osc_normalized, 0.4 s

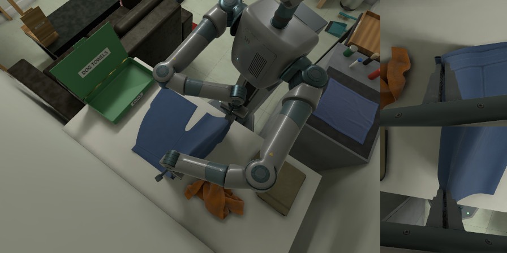R 285 134 166, -7 12 -99, 28 -95 -14, 5. L 707 172 93, 9 7 -99, 31 -95 -4, 6. Base. Camera 716 285 1112, -22 -25 -94, -80 60 3

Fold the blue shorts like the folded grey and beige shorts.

[0.089, -0.271, 0.235, 0.077, 0.031, -0.018, 1.00, 0.042, -0.144, 0.122, 0.046, -0.051, -0.001, 0.93, 0.000, 0.000, 0.000]
